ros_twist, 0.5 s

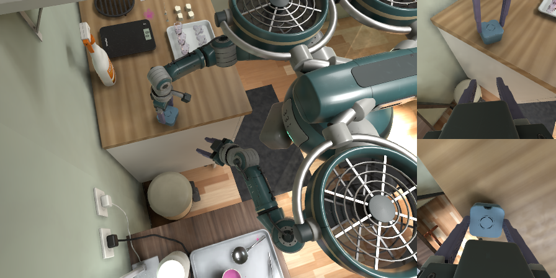R 448 -247 46, 0 0 -100, -58 -81 0, 66. L 351 -79 63, 36 -56 -75, -79 -61 7, 40. Camera 463 205 954, -14 -32 -94, -96 28 5

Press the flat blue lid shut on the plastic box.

right_twist: {linear: {x: 0.001, y: 0.000, z: -0.002}, angular: {x: 0.00, y: 0.00, z: 0.00}}
right_gripper: {position: 0.080}
left_twist: {linear: {x: 0.000, y: 0.000, z: 0.000}, angular: {x: 0.00, y: 0.00, z: 0.00}}
left_gripper: {position: 0.040}
